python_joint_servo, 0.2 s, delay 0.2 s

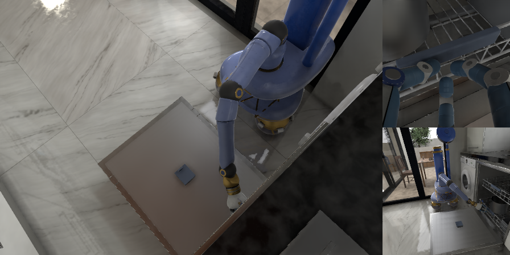R joints -8 89 38 57 77 17 -19, 669 455 286, 36 80 -47, 69 -57 -44, 14, tips 0 -17 147, 12 7 146, -13 7 146. Torso joints 60. Camera 879 435 1574, -25 -34 -91, -74 67 -5
arm.servo_j([-0.139, 1.552, 0.670, 0.994, 1.336, 0.299, -0.338])
arm.gripper.move(0.014)
arm.move_thumb(0.000, -0.017, 0.147)
arm.move_index(0.012, 0.007, 0.146)
arm.move_middle(-0.013, 0.007, 0.146)
torso.move(0.060)

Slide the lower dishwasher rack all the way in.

arm.servo_j([-0.191, 1.568, 0.657, 0.934, 1.326, 0.294, -0.294])
arm.gripper.move(0.015)
arm.move_thumb(0.000, -0.018, 0.148)
